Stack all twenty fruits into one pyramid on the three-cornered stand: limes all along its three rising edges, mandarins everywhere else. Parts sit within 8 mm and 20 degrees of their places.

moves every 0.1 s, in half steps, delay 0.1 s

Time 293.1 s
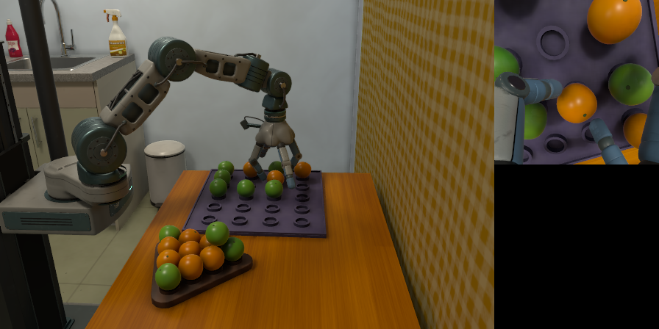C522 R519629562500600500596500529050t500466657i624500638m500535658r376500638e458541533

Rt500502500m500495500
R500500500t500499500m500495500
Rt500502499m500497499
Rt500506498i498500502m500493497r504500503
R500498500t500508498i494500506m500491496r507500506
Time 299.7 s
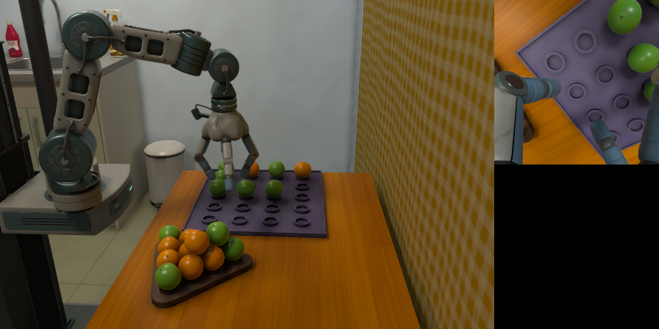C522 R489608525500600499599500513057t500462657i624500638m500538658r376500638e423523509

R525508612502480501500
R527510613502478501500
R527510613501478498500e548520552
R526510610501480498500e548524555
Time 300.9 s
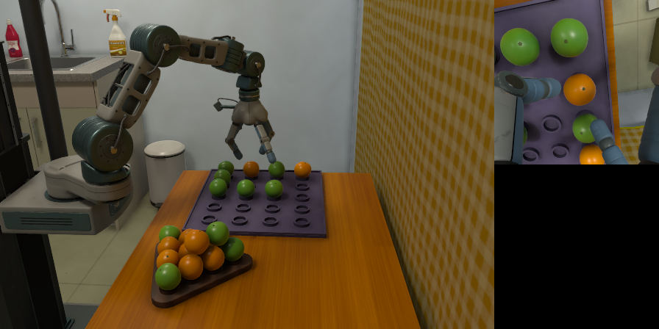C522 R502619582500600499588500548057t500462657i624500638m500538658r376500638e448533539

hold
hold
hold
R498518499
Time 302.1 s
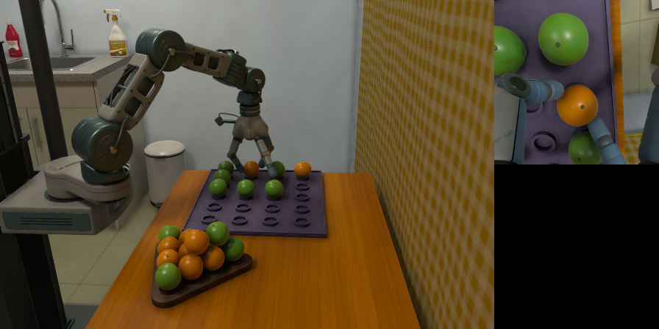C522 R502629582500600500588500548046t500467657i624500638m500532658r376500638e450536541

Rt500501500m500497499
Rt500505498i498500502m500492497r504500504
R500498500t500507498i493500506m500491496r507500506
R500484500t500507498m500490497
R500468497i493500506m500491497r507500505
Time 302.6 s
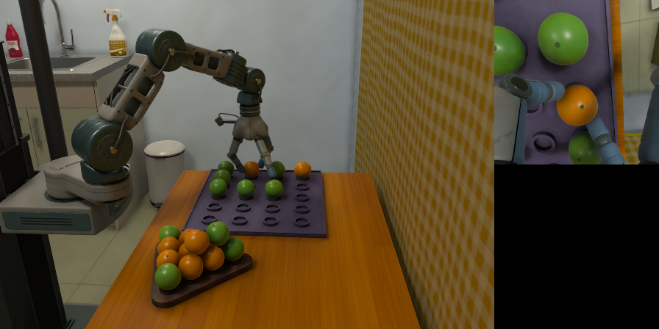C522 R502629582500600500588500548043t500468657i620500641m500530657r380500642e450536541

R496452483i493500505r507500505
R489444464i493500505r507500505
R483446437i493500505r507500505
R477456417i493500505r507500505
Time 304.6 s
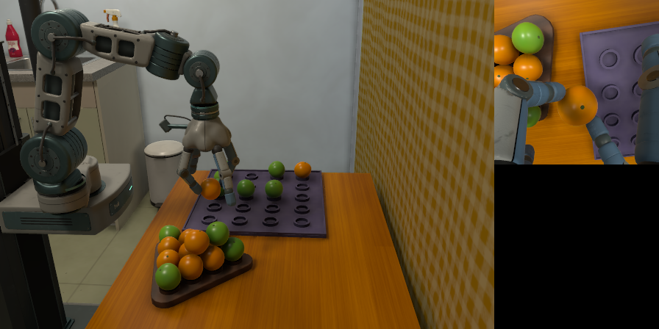C522 R477605491501600501586499551042t500469657i602500654m500530657r402500656e407521497

R477504411i498500501
R479510426i496500502e493510478
R487516451i496500502
R492520472
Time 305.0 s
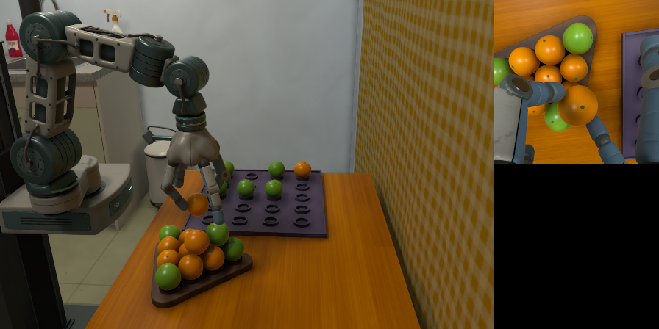C522 R472606473500600501586499551042t500469657i599500655m500530657r402500656e405522493

R499514489
hold
R499500502
R500500503499498502500
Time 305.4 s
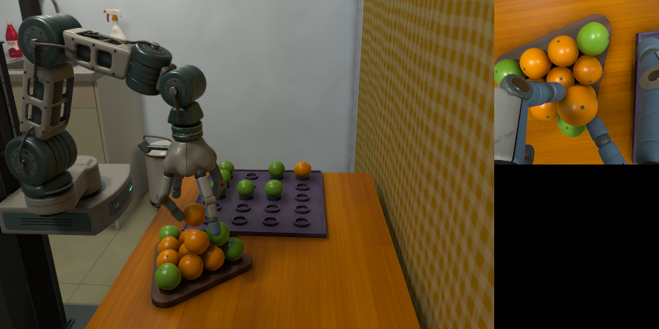C522 R472608471500600500586499551042t500469657i598500656m500530657r402500656e406523492

hold
hold
hold
R498514499
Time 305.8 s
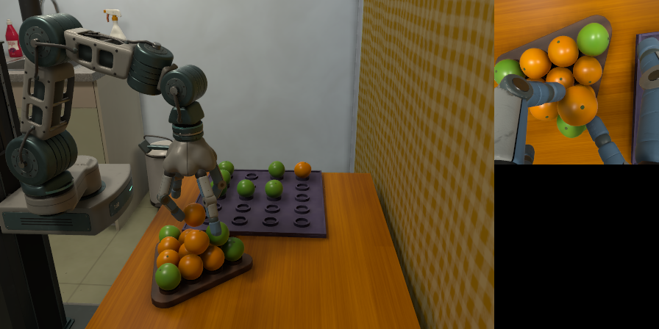C522 R472608471500600500586500552042t500469657i598500656m500530657r402500656e406523492

R498528499
R500532500
R500528500
R500522500
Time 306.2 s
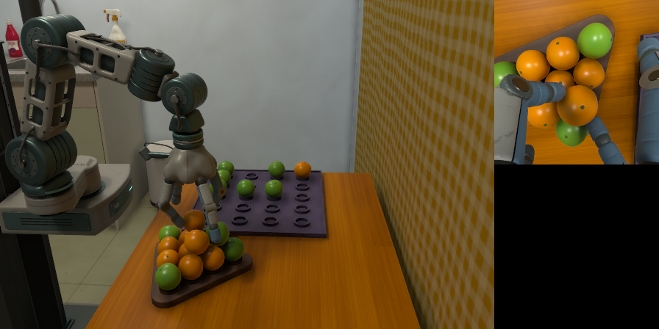C522 R472614471500600500586500551042t500469657i598500656m500530657r402500656e408523492

R500516500t500504499i499500500m500493498
R500508500t500501499m500498499
Rt500499500i501500500m500501500
R500500500t500497500i501500500m500503500
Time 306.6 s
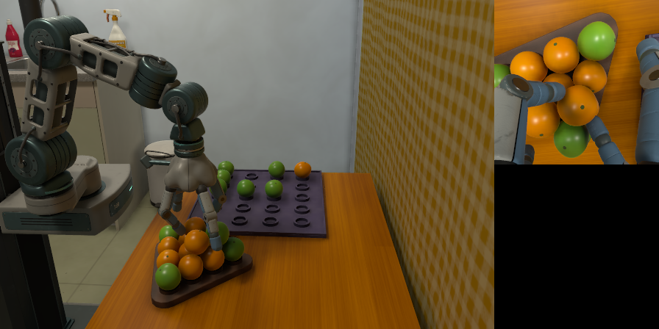C522 R472617471500600500586500551043t500468657i597500656m500531658r402500656e409524491

Rt500495500m500505500
Rt500493500i512500493m500507499r487500493
Rt500496501i518500488m500506500r483500490
Ri518500488r482500489
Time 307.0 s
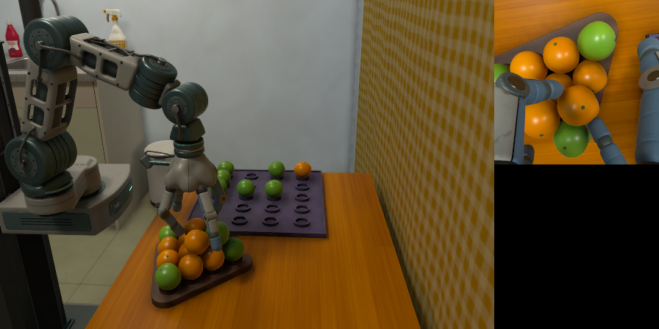C522 R472617471500600500586500551055t500462657i603500653m500536657r397500653e409524491

R500498500i514500490m500501500r486500490
R500484500i509500493r489500491
R503466503i507500494r492500493
R513454519
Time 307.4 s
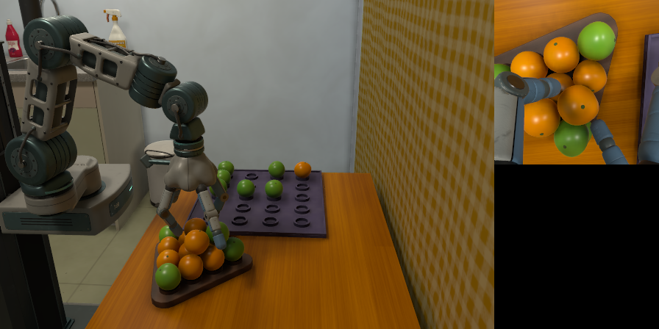C522 R472615471500600500586500551057t500462658i620500641m500538657r380500642e408523492

R526450541500498500500
R543460566500494500500
R556476585500492500500r499500499
R562494596500492500500
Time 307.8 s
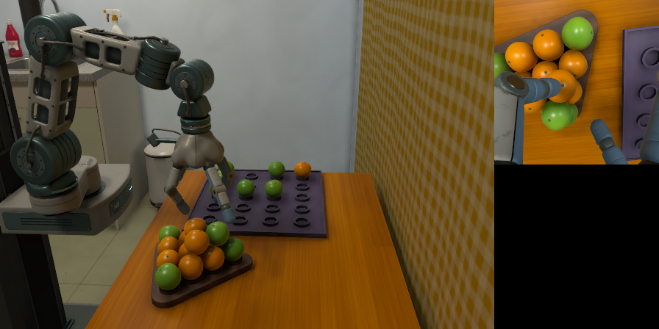C522 R478605481500600500584500554057t500462658i624500638m500538657r377500639e411522496

R564502597500492500500
R564506597500490500500
R564510597501490498500
R564510597501492498500
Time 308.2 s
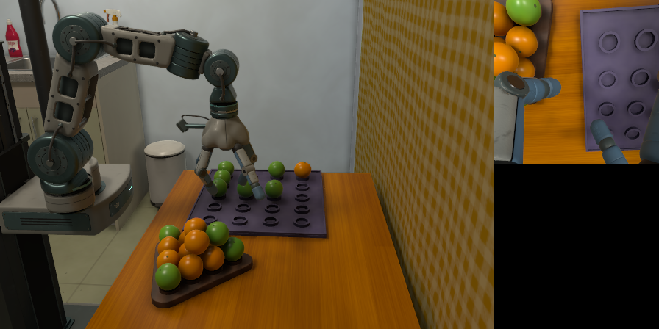C522 R492606502500600499581501559057t500462658i624500638m500538657r376500638e424524503

R562508596501492498500e565520535
R562510596500492500500e567526539
R559510596500492500500
R562510599501490498500
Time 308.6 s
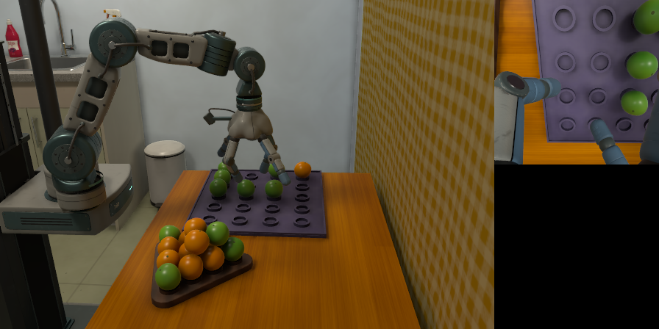C522 R505608523500600499577501563057t500462658i624500638m500538657r376500638e438529511

R564508597501490498500
R564508595501492498500
R562510596501492498500
R562510596501492498500
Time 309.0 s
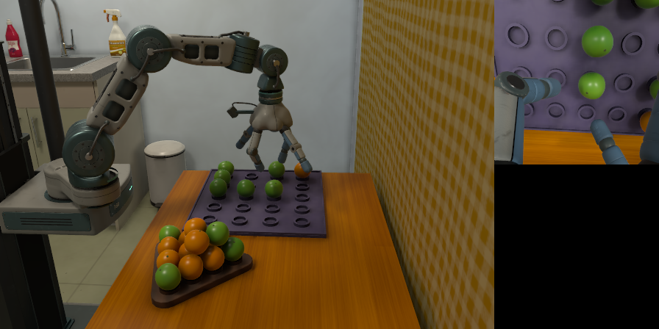C522 R519610543499600500573500568057t500462658i624500638m500538657r376500638e453534524

R562510596500492497500
R562512596498492499500
R561516595500492500500
R554522584501492498500
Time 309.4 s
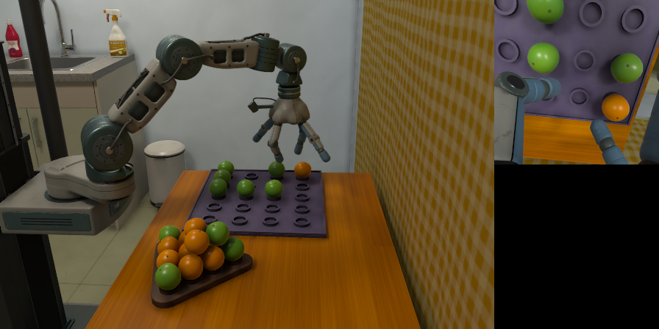C522 R532612564499600500569501573057t500462658i624500638m500538657r376500638e467543539

R543526566500494497500
R529528543500496497500
R517528526
R508518509
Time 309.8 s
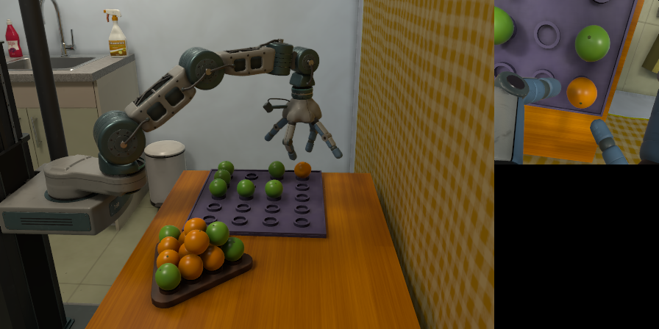C522 R540618577500600500566501575057t500462658i624500638m500538657r376500638e474551549

Re501510498
hold
hold
hold
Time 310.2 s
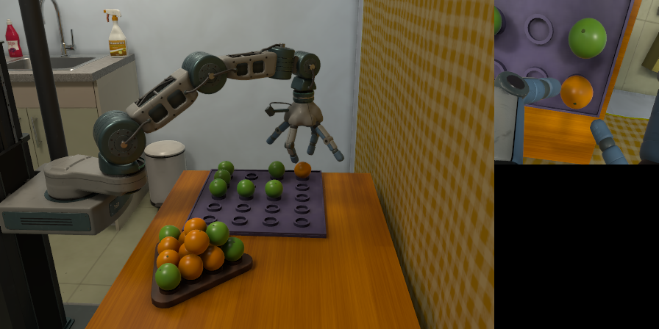C522 R540619577500600500566500575057t500462658i624500638m500538657r376500638e474552548

R501518498
R500536497
R501544498
R500538500t500506499m500495500
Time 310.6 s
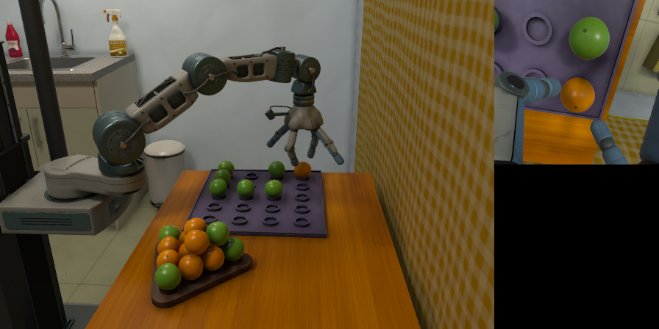C522 R540624577500600500566500575057t500462658i624500638m500538657r376500638e475553548

R500526500
R500514500t500506500
R500506500t500505500m500495500
Rt500501500m500495500
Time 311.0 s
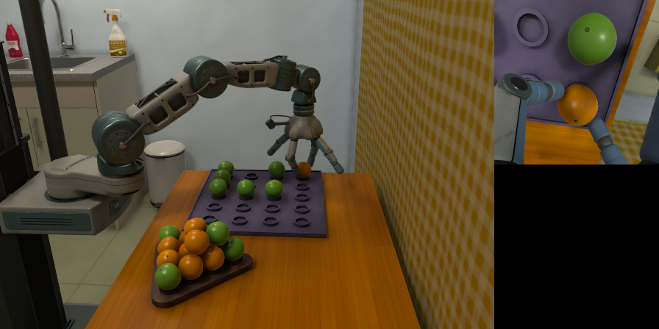C522 R541629577500600500566500575047t500468657i624500638m500534657r376500638e475555548

Rt500499500m500499500
Rt500504499i499500501m500496499r501500501
Rt500508498i495500504m500492497r505500504
R500498500i493500506m500491497r507500506
R498484499t500507498m500490497
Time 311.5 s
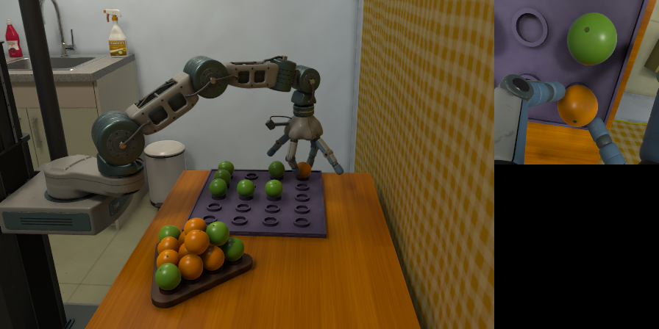C522 R540629577500600500566500575043t500469657i621500640m500532657r378500640e475555548

R497468495i493500505r507500505
R484456478500496500500i493500505m500490496r507500505
R470452458498492499500i493500505r507500505
R456454435495490496500i493500505r507500505
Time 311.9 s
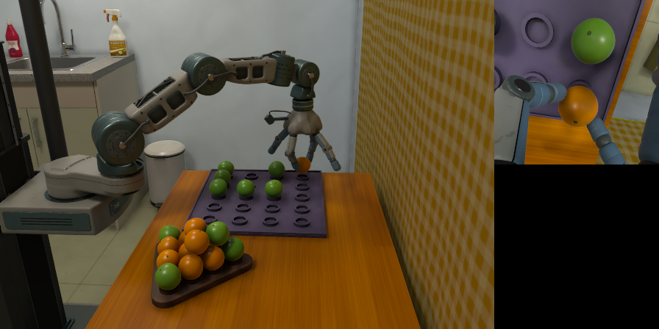C522 R538623574501600500564500576042t500470657i613500646m500531657r386500646e471549544

R445460420497488495500i493500505m500491497r507500505
R439470415497486495500i493500504r507500504
R437474411495486496500i493500504r507500504
R437478414495486496500i493500504r508500504
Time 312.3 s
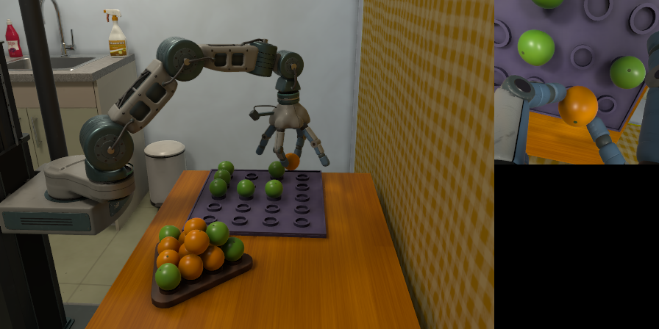C522 R527615557505600498557499582042t500470657i605500652m500531657r394500651e456537531

R436478413495486496500i493500504
R437478411495488496500r506500503
R438480412497486495500
R438480412497486495500
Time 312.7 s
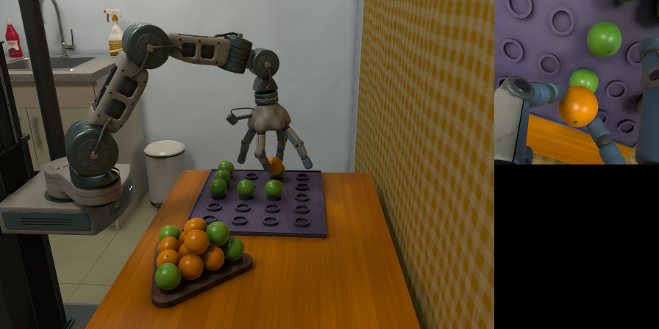C522 R514611539510599495548499588042t500470657i598500656m500531657r401500655e439528518

R437480411495486496500
R436480413495486496500
R436480413497486495500
R437478411497488495500
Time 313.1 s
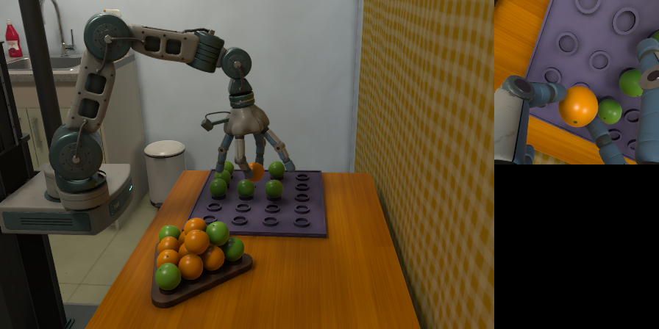C522 R500607520515599494539500592042t500470657i598500656m500531657r403500656e420522507

R437478411497488495500
R438480412497486495500
R437480411497486495500
R437480411498486493500
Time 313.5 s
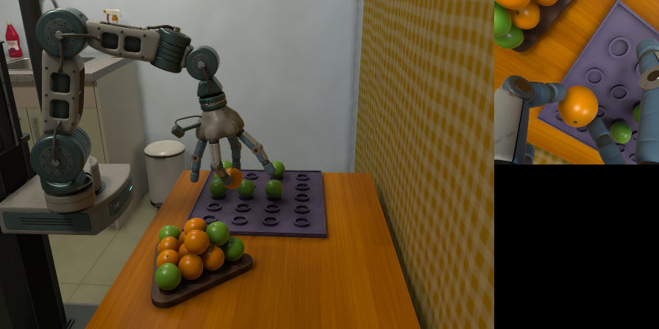C522 R487602501520598494529500596042t500470657i598500656m500531657r403500656e402520500

R437480411500486494500
R437482411498488496500
R437486411497488495500
R437498411498486493500e441500492
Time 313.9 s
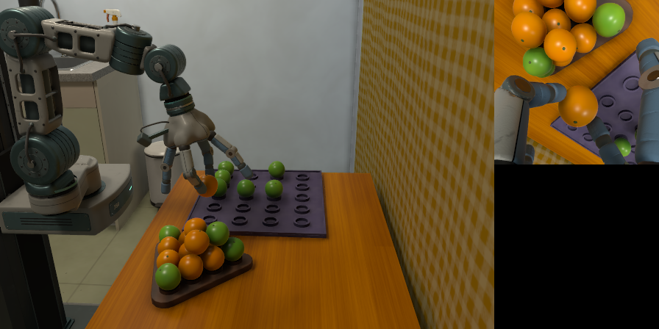C522 R474598482525597495519500598042t500470657i598500656m500531657r403500656e386519498

R439510415500486494500
R450530430500490494500
R468546451498494496500
R481546473
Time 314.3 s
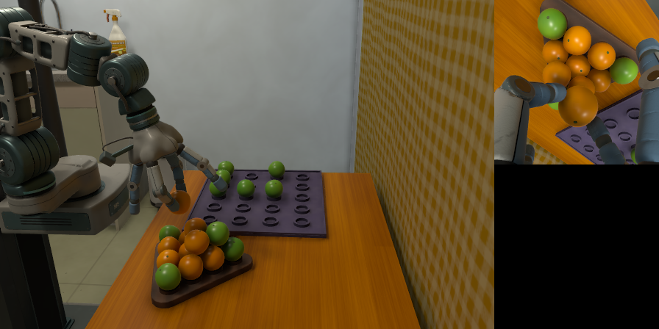C522 R462602466530595497510500599042t500470657i598500656m500531657r403500656e380519496

R491536489500498500500
R497520497
R500506500
hold
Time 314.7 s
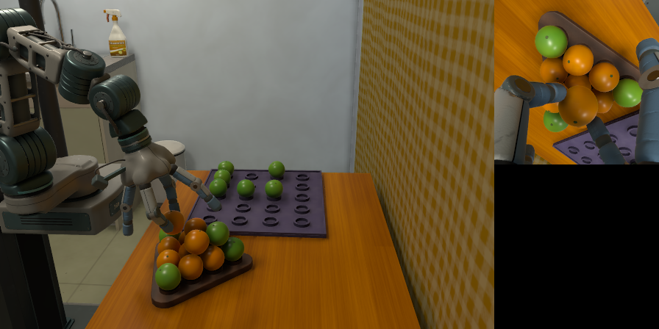C522 R461609463531595497509500600042t500470657i598500656m500531657r403500656e381519495

hold
R500500500
R500502500
R500514500
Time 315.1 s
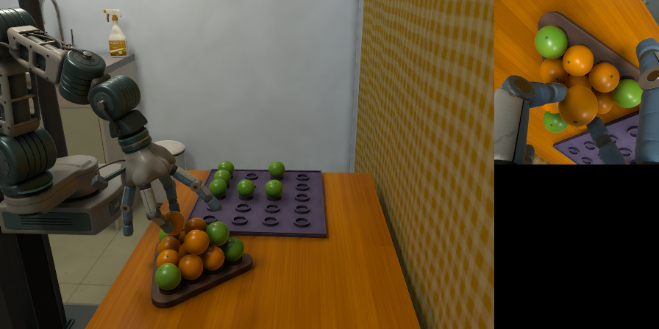C522 R461609463530595497509500600042t500470657i598500656m500531657r403500656e381519495

R500526500
R500530500
R500528500
R500522500
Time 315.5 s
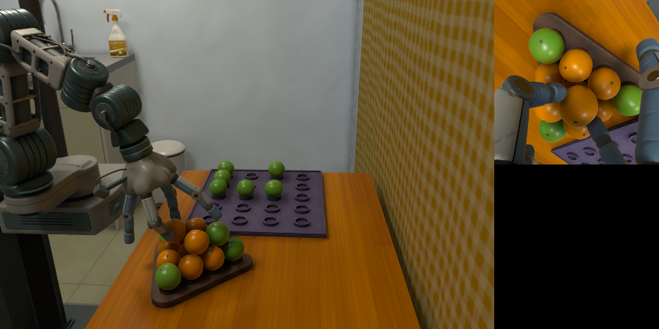C522 R461615463530595497509500600042t500470657i598500656m500531657r403500656e384520494

R500516500t500504499m500493498
R500508500t500501499m500498499
Rt500499500m500501500
Rt500497500m500503500
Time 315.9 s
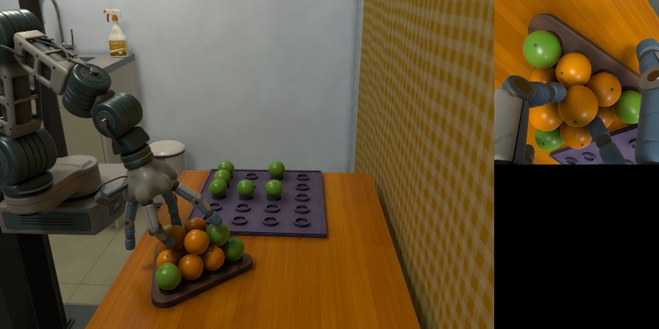C522 R461617463530595497509500600044t500469657i598500656m500532657r403500656e385520493

Rt500495500m500505500
Rt500492500i513500493m500507500r487500493
Rt500494500i515500491m500504500r485500492
Ri515500491r481500488
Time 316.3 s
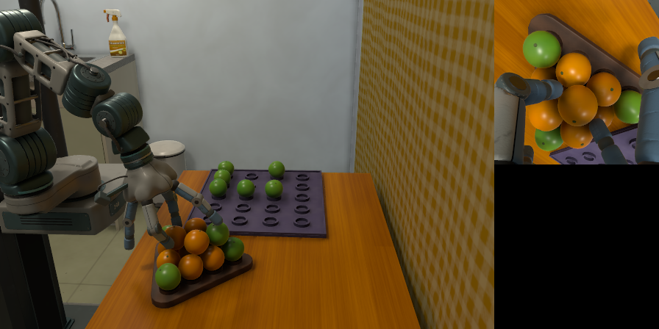C522 R461617463531595497509500600057t500462657i606500652m500538657r394500652e384520494

R500498500i512500491r484500489
R500484500i512500491r488500490
R500468503500502500500i510500492r492500493
R504454522502506501500i507500494
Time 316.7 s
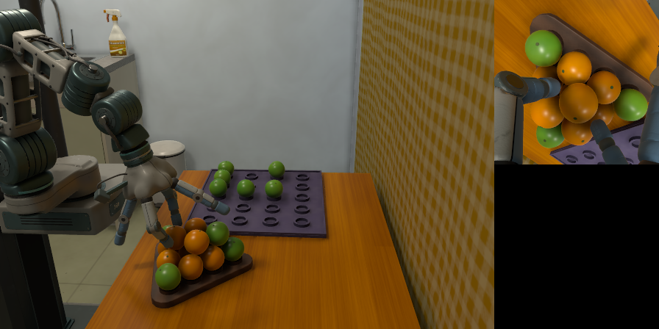C522 R461614463531595497509500600058t500461657i620500642m500538657r378500640e383520494

R512450547502514504500r498500498
R518462577501522508500i502500498
R524480600501530511500r499500499
R525496612504532511500
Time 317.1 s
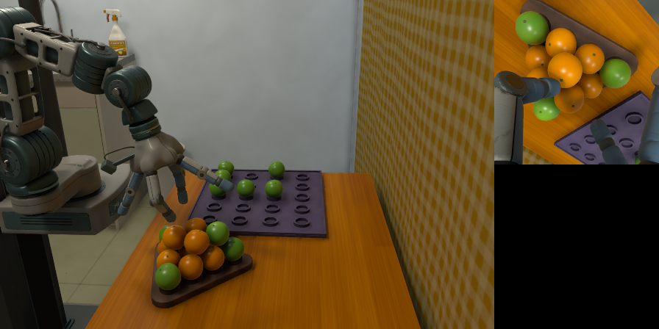C522 R464606478525597493525500597058t500461657i624500638m500538657r376500639e381519498

R527506613505534512500
R525512612505534512500
R527514613506532511500
R525512612505532510500
